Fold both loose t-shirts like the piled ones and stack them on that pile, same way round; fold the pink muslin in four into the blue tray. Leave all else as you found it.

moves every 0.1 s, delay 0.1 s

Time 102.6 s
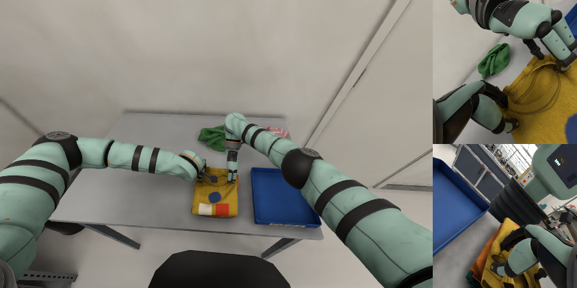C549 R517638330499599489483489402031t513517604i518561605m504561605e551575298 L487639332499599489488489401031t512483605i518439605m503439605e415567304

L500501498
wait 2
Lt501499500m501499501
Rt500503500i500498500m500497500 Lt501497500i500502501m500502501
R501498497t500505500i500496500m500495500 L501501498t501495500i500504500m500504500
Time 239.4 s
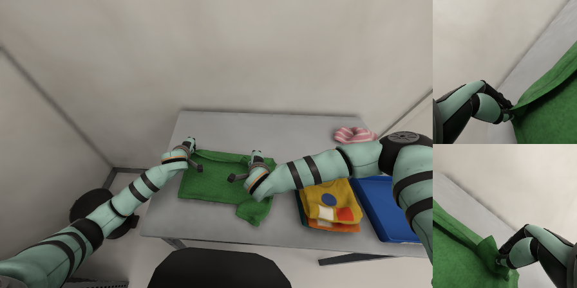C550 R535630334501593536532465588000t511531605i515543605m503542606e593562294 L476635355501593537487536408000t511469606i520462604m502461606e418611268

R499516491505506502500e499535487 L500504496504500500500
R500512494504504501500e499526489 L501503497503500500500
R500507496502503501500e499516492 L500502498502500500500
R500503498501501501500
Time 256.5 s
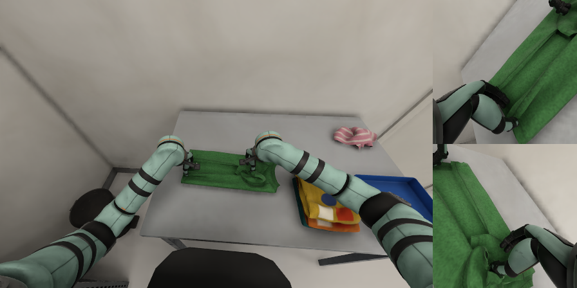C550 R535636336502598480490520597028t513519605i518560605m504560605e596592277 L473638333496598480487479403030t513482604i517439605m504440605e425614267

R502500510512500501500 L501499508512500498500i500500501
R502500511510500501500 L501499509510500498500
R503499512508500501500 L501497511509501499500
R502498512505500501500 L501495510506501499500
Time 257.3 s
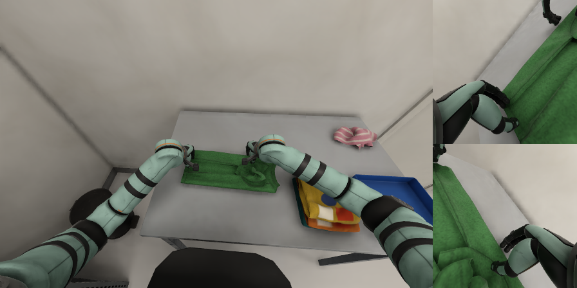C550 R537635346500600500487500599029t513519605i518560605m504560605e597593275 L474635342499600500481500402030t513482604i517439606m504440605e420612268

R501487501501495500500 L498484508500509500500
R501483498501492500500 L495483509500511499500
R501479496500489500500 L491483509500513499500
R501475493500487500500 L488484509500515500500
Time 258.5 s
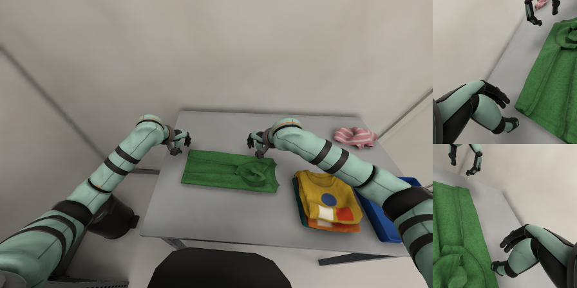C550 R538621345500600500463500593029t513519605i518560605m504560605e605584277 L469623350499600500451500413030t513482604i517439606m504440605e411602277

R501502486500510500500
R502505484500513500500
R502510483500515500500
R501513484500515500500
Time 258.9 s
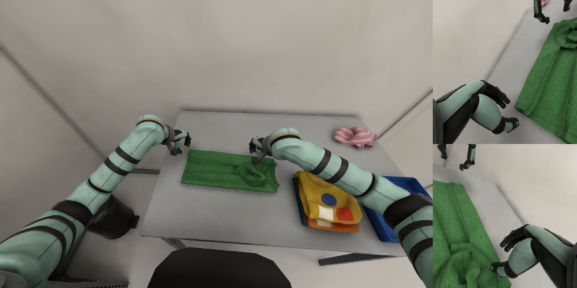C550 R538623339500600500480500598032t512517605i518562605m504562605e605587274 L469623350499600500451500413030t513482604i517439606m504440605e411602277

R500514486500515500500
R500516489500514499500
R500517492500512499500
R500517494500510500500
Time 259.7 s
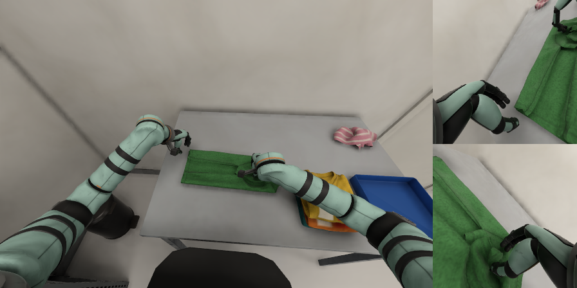C550 R539637332500600500512500599032t512517605i518562605m504562605e599599268 L469623350499600500451500413030t513482604i517439606m504440605e411602277

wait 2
Rt500504500i500497500m500497500
Rt500506500i500496500m500496500
Ri500496500m500496500
R500499500t500505500i500496500m500496500
Rt500504500i500496500m500496500
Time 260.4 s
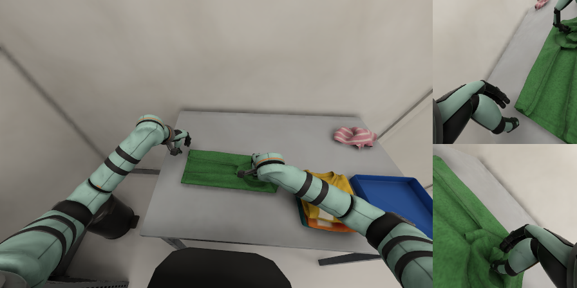C550 R539637332500600500512500599024t513522605i518558605m504558605e599599268 L469623350499600500451500413030t513482604i517439606m504440605e411602277

Rt500504500i500496500m500496500
Rt500504500i500496500m500496500
Rt500505500i500496500m500496500
Rt500505500i500495500m500496500
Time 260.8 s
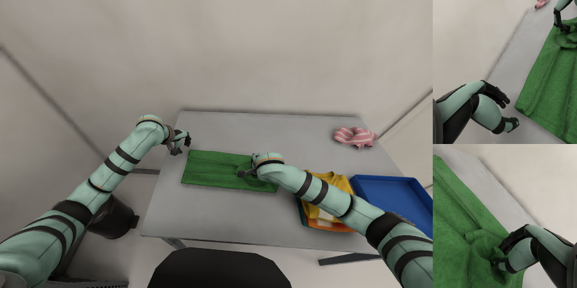C550 R539637332500600500512500599015t513526605i518554605m504554605e599599268 L469623350499600500451500413030t513482604i517439606m504440605e411602277

Rt500505500i500495500m500496500
Rt500505500i500495500m500495500
Rt500505500i500495500m500495500
Rt500505500i500495500m500495500
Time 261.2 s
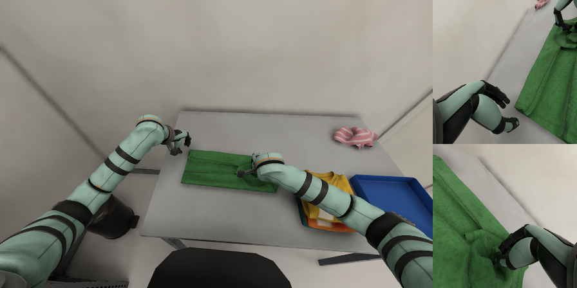C550 R539637332500600500512500599004t513531605i518548605m504549605e599599268 L469623350499600500451500413030t513482604i517439606m504440605e411602277

Rt500506500i500494500m500495500
Rt500507499i500493499m500494500
Ri500493498m500494499
Rt500506499i500496499m500497499
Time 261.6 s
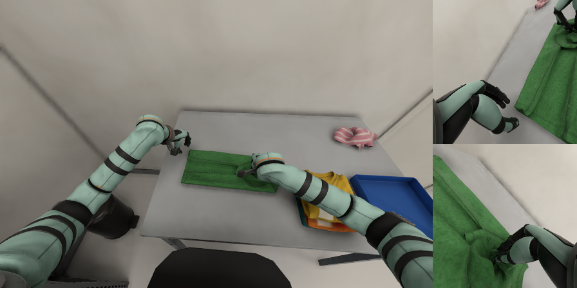C550 R539637332500600500512500599000t513533606i518545606m503544606e599599268 L469623350499600500451500413030t513482604i517439606m504440605e411602277

Rt500514496i499492497m500495497
Rt501520494i498489496m501493497
Rt501523492i498486494m501492496
hold
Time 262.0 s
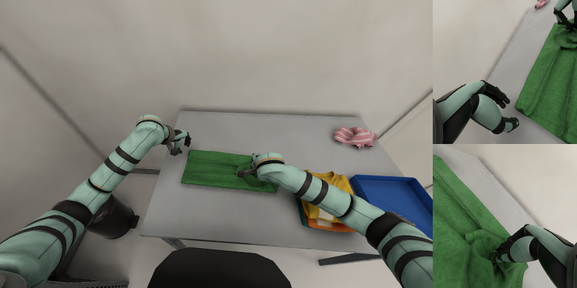C550 R539637332500600500512500599000t513533606i518544606m503543606e599599268 L469623350499600500451500413030t513482604i517439606m504440605e411602277

hold
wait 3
Ri495488495
hold
hold
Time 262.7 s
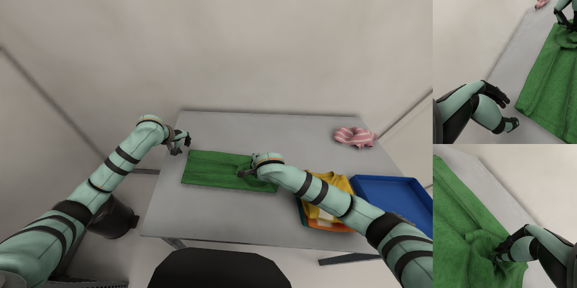C550 R539637332500600500512500599000t513534606i520543606m504543606e599599268 L469623350499600500451500413030t513482604i517439606m504440605e411602277

Ri500486494
hold
hold
hold
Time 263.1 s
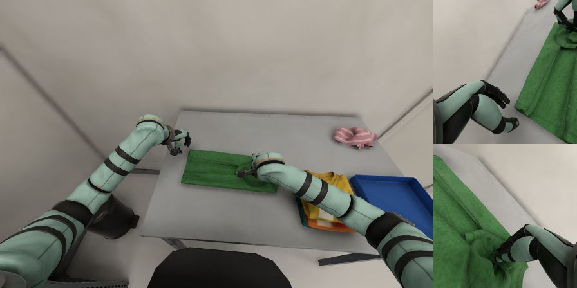C550 R539637332500600500512500599000t513533606i519544606m504543606e599599268 L469623350499600500451500413030t513482604i517439606m504440605e411602277

hold
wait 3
R501495501499501500500
R502492503498502500500
R503491506497503500500
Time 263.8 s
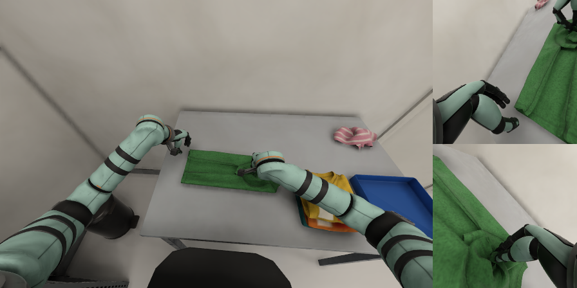C550 R539636333500600499513501599000t513534606i520543606m504543606e599599268 L469623350499600500451500413030t513482604i517439606m504440605e411602277

R504491509495504501500
R505494511494504501500
R505497511495504501500
R506501511495504501500
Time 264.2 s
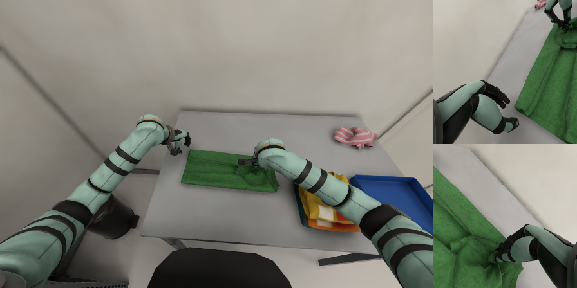C550 R541634337498600491518509598000t512534606i520543606m504543606e597597272 L469623350499600500451500413030t513482604i517439606m504440605e411602277

R506503511494504501500e496493510
R505503508495503501500
R503502505498502501500
R502501502
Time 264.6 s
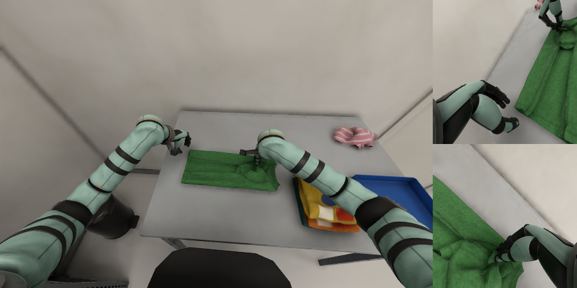C550 R543636341496599483523517596000t512534606i520543606m504543606e595595275 L469623350499600500451500413030t513482604i517439606m504440605e411602277

R501499500500500500500
hold
hold
R500499497 L500499499
R500500495501500499500
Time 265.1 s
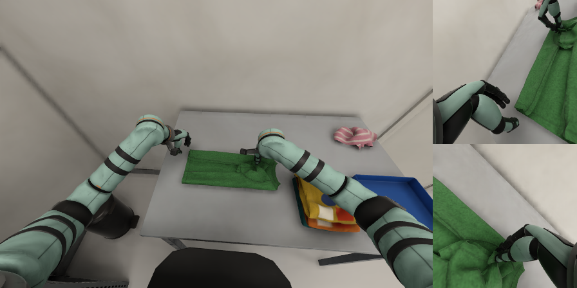C550 R543636342496598483523517596000t512534606i520543606m504543606e595594276 L469623350499600500451500413030t513482604i517439606m504440605e411602277

R500501495502500499500
R500501495502500500500
R500500495502500500500
R500500495
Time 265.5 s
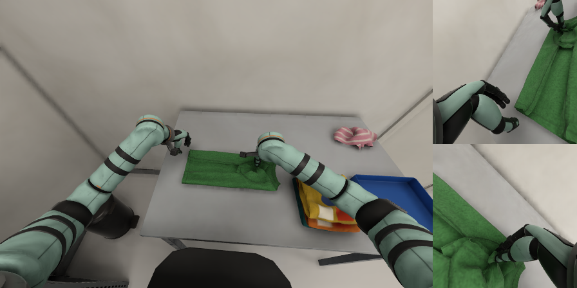C550 R543637340496599485524515596000t512534606i520543606m504543606e596596274 L469623349499600500451500413030t513482604i517439606m504440605e411602277

R500500496
R500499498
hold
hold
R500499499502500499500t502519494i497490496m500494497
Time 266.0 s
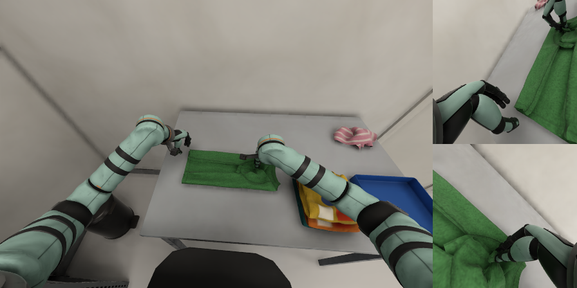C550 R543637339496599486523514596000t512534606i520543606m504543606e596596273 L469623350499600500451500413030t513482604i517439606m504440605e411602277

R500499499503500499500t501505498i498500499m500504499
R501499499503500500500t500490499i499512500m500511499
R501499500503500499500t501484499i499516500m500514500
R501499501504500499500t501482498i499517499m500515499
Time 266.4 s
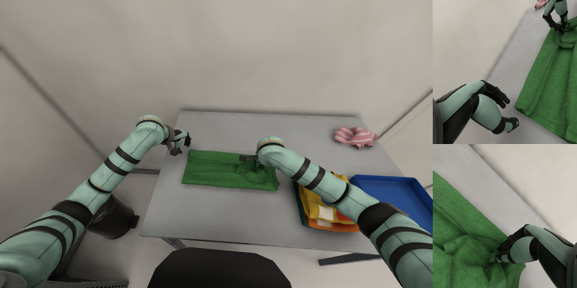C550 R543637339497599490524511597001t512533606i518546606m503547605e596597272 L469623349499600500451500413030t513482604i517439606m504440605e411602277

R501498503505500499500t500490499i500509500m500509500
R502498504506500499500i500502500
R502498505506500499500t500500501i500499500m500501500
R503499507t500501500
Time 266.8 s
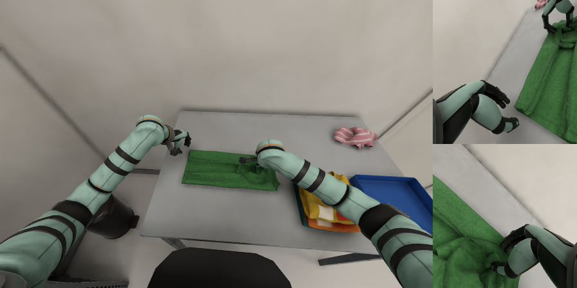C550 R544637341499600497524503597031t513518604i518561606m503561605e597597272 L469623350499600500451500413030t513482604i517439606m504440605e411602277

R503499508501500499500t500501500
R502497509501499499500
R502496510501498500500
R501495509500496500500
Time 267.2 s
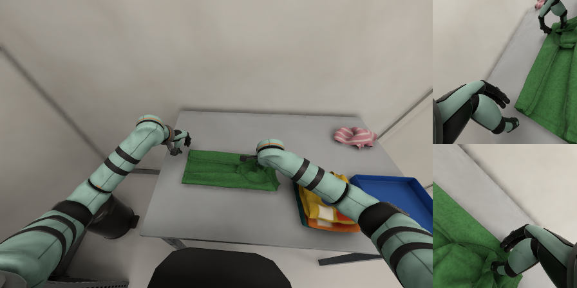C550 R545637345500600500523500597029t513518605i517560605m503561605e596596273 L469623350499600500451500413030t513482604i517439606m504440605e411602277

R500493507500495500500
R498488505500493500500
R496484503500490500500
R493483502500488501500
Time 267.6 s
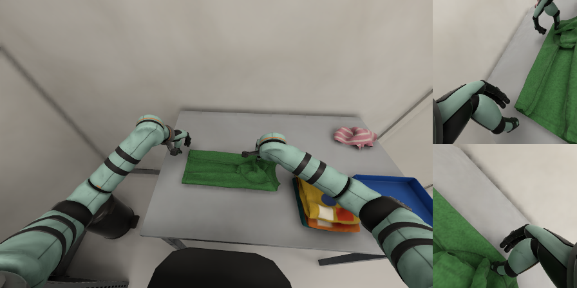C550 R545635349501600500515500599029t513518605i517560605m503561605e597593275 L469623349499600500451500413030t513482604i517439606m504440605e411602277

R492483501500488501500
R489485498500487500500
R486486495500486500500e503490506
R483487491500486500500e502491506
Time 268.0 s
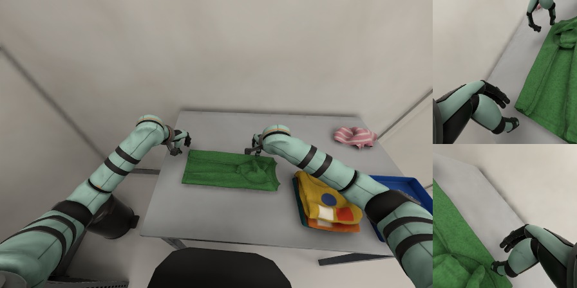C550 R541628349500600500496500600029t513518605i517560605m503561605e599589277 L469623349499600500451500413030t513482604i517439606m504440605e411602277

R479488489500486500500
R475488486500485501500
R472488484500483501500
R469489481500482500500
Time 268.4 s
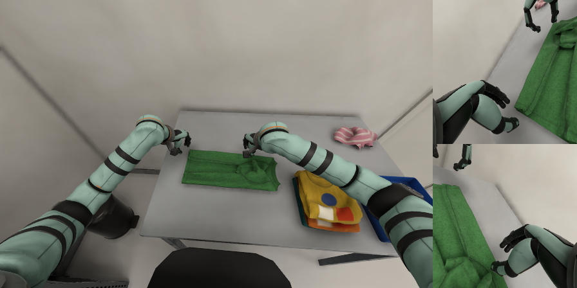C550 R532623345500600500474500597029t513518605i517560605m503561605e599586280 L469623349499600500451500413030t513482604i517439606m504440605e411602277

R470491480500483500500
R481494487500490500500
hold
hold
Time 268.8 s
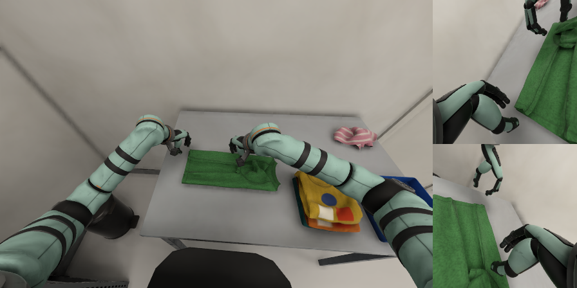C550 R520620338501600501453500588029t513518605i517560605m503561605e596586282 L469623349499600500451500413030t513482604i517439606m504440605e411602277

hold
hold
B500499500
B500490500
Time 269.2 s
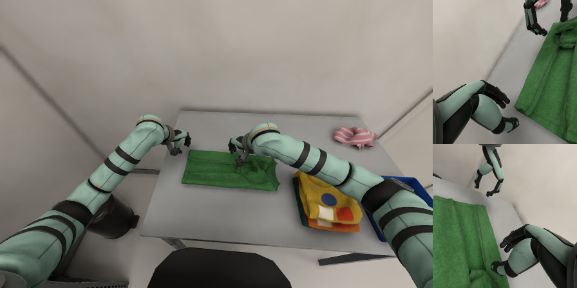C550 R520620338500600500453500588029t513518605i517560605m503561605e596586282 L469623349499600500451500413030t513482604i517439606m504440605e411602277

B500476500
B500465500
B500462500
B500469500
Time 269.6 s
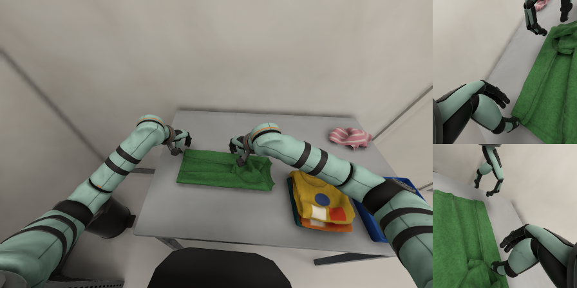C550 R522620338501600500453500588029t513518605i517560605m503561605e599585282 L470624349500600500451500413030t513482604i517439606m504440605e414602277

B500484500
hold
hold
hold
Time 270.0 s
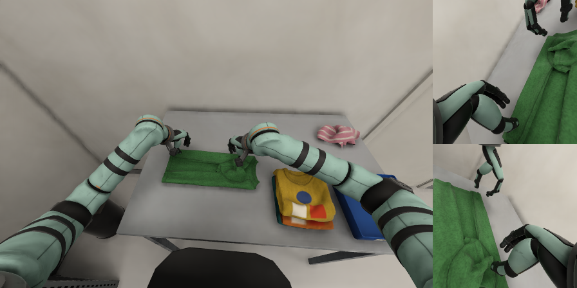C550 R518620338500600500453499588029t513518605i517560605m503561605e592586283 L467623350499600500451499413030t513482604i517439606m504440605e408602277

hold
R507499499500500501500
hold
hold
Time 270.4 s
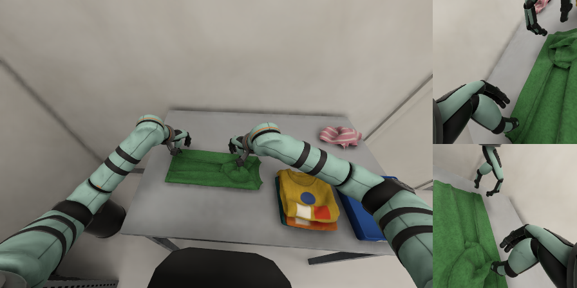C550 R520620338500600500453500588029t513518605i517560605m503561605e596585282 L469623349499600500451500413030t513482604i517439606m504440605e411602277

hold
R491498497500498500500 L496499500500503500500
R484499495500495500500 L495498501501507500500
R477499493500492500500 L493498502502510499500
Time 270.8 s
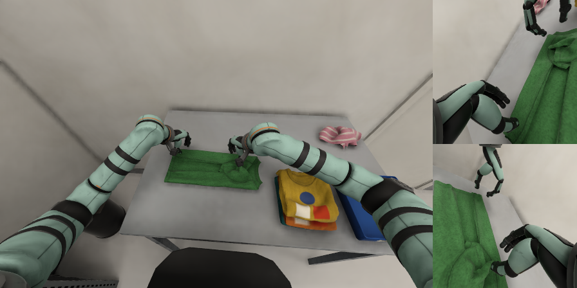C550 R519620337500600500452500588029t513518605i517560605m503561605e596586283 L469623350499600500449499414030t513482604i517439606m504440605e411602277

R471499491500490500500 L491499502501512499500
R467499491500488500500 L489499503501514498500
R465500491500487500500 L488499503502515498500
R465501491500487500500 L489500503502516498500
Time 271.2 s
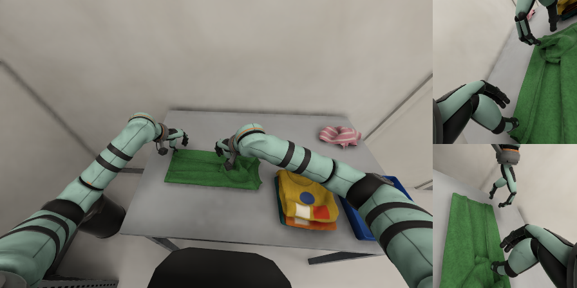C550 R506620334500600500439500580029t513518605i517560605m503561605e588586286 L465623351501600502434502425030t513482604i517439606m504440605e407599277

R466500492500487500500 L491500503501516498500
R467500492500487501500 L492500503501515498500
R468501492500487501500 L492500503501515498500
R469501494501487501500 L493500503501516498500
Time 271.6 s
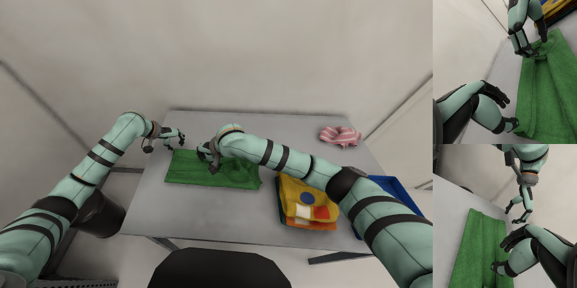C550 R491621331501600500425501566029t513518605i517560605m503561605e577586290 L460624353505600503418506443030t513482604i517439606m504440605e404597277

R469502494501487500500 L494501503501516498500
R470503494500487500500 L496501503501515498500
R471503495500487501500 L497502502501515498500
R472505496500487501500 L497504502501516497500
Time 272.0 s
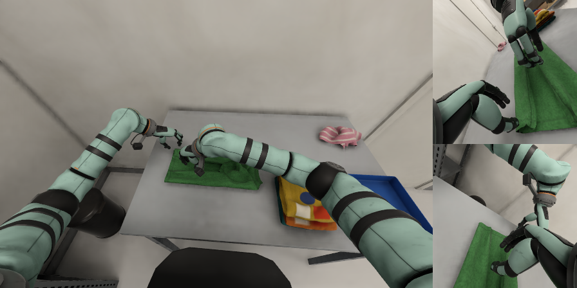C550 R477623329501600500413501549029t513518605i517560605m503561605e566584292 L458625355509600503407510464030t513482604i517439606m504440605e405594280

R473508496500487500500 L498506502501516497500
R474511497501487501500 L498508502501515497500
R475514497501487501500 L498510502500515497500
R478514497500488500500 L499510502500514498500
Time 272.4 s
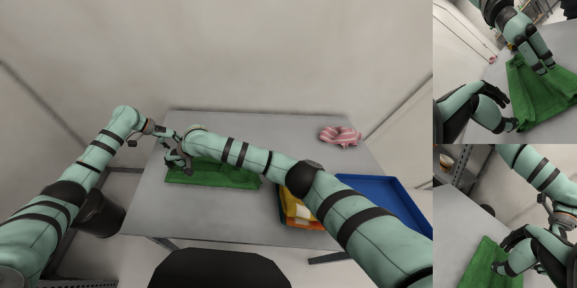C550 R464627328501600500405501530029t513518605i517560605m503561605e553583292 L456629356515599502402515488030t513482604i517439606m504440605e409593285

R482513497500489500500e474496496 L500509502501512498500
R486509498501492501500e480494498 L501506501501508498500
R491505499501495501500e485494498 L500504500500505499500
R497501499 L501501499500503500500
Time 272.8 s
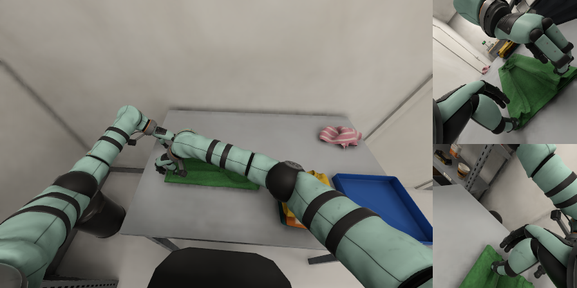C550 R455633327500600500401500514029t513518605i517560605m503561605e542582291 L456633357519598499402519506030t513482604i517439606m504440605e415591290

R500499499
R501499499500500500500
hold
R501498498 L500498499
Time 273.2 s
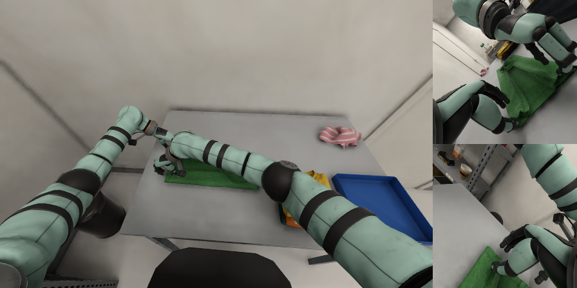C550 R454635327500600500401500512029t513518605i517560605m503561605e540581290 L456634357519598498402520509030t513482604i517439606m504440605e416590291

hold
hold
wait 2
R502498499 L502498498
R503497498
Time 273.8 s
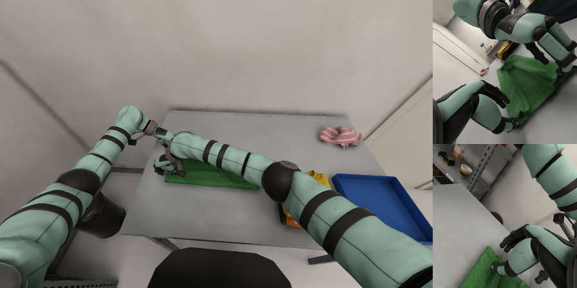C550 R454635327500600500401500512029t513518605i517560605m503561605e540581290 L456634357519598498402519508030t513482604i517439606m504440605e416590291

hold
hold
hold
R501501499 L501500499
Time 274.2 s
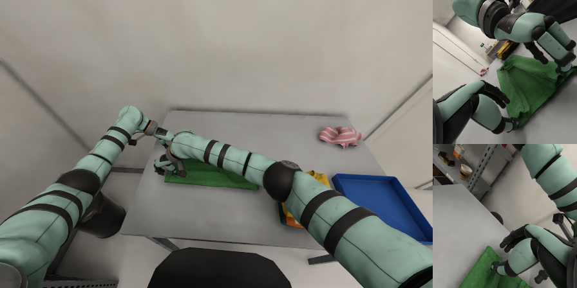C550 R454634327500600500401500512029t513518605i517560605m503561605e541581291 L456634357519598498402519508030t513482604i517439606m504440605e416590291

R501504499e497498501 L502503499
R501507499500499500500e496497501 L502506498500501500500
R501509499e494499499 L502508498
R500510499e493500497 L502509499500501501500
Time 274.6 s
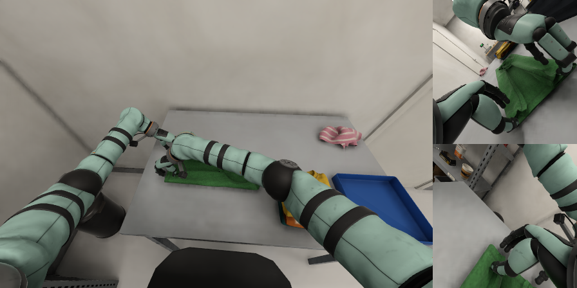C550 R454637327500600500401500511029t513518605i517560605m503561605e540580291 L456637357519598498402520509030t513482604i517439606m504440605e417591291

R500510499500499501500e493500497 L502509498500501501500
R501507499e494500498 L501507498
R501503500e496499499 L501503499
L501501499
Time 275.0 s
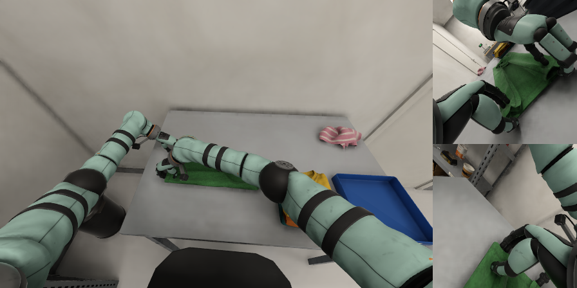C550 R454641328500600500401500510030t513518605i517560605m503561605e538581290 L457641357519598498402519510030t513482604i517439606m504440605e419591292

R501502500
L501501499
hold
hold
R503502499t499505500i500495500m500495500 L502501499500500499500t500496501i500507500m500505500
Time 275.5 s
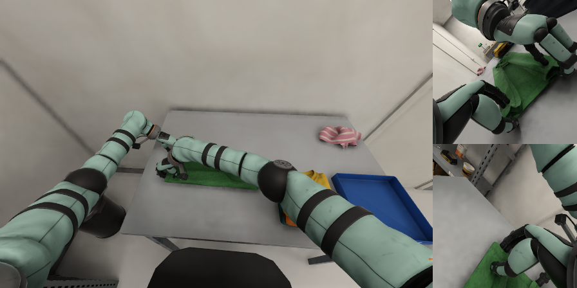C550 R454641328500600500401500510030t513518605i517560605m503561605e537580291 L457641358518598498402518510030t513482604i517439606m504440605e420591293

R504502499e503499502 L503501499500500498500
R504502499i500495500m500495500e503497503 L504501499500500497500i500507499m500505500
R504502499t500505500i500494500m500495500e503498502 L504502499499500497500t500494500i500507500m500505500
Ri500495500m500495500e503499502 L503502498499500497500t500494500i500506500m500505500
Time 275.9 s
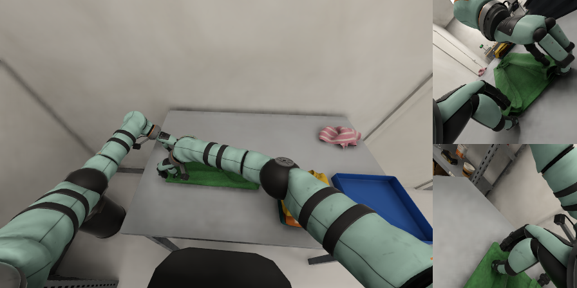C550 R455641328500600500401500510021t513522604i517555605m503556605e538579292 L457641358521598498403521510020t513479605i517447605m504445605e420591293

R503502499t500504500i500494500m500495500 L503502498500500497500t500494500i500506500m500505500
R504502499t500505500i500494500m500495500 L504502498500500497500t500494500i500507500m500506500
R504502499t500505500i500494500m500495500e503497502 L504501498499500497500t500495500i500507500m500506500
R504502499t499505500i500493500m500495500e502495502 L503501499499500497500t500495500i500508499m500506500
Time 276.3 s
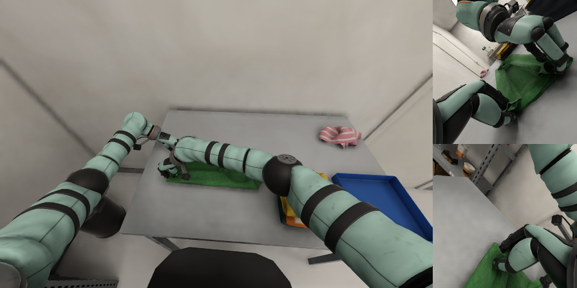C550 R456641328500600500401500510011t513526605i518548606m503550605e540578293 L459641357525597497404525510006t513471605i517453607m504451606e421591293

R504502499t500505500i500493499m500495500e502498501 L503501499500500498500t500494499i500508497m500506499
Rt499505500i500492498m500494500 Lt499498499i500507498m500507499
Rt500502500m500494500 Li500503499m500507499
Rt500501499i500497499m500493499 Lm500508499
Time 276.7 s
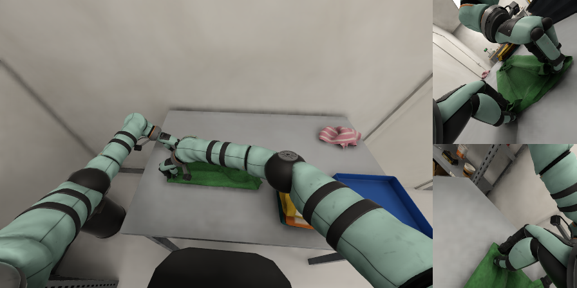C550 R457641328500600500401500510003t513528605i518544606m503545606e541576294 L459641358527596497404527510003t513472605i518458605m504455607e422591294

Rt500506498i499495498m500497498 Lt500490497i499506498m500504497
Rt501513496i499491496m501496497 Lt501483495i499510496m500505496
Rt501519494i498488495m501495497 Lt501478492i498513494m500506495
Rt502521493i498488495m501494497
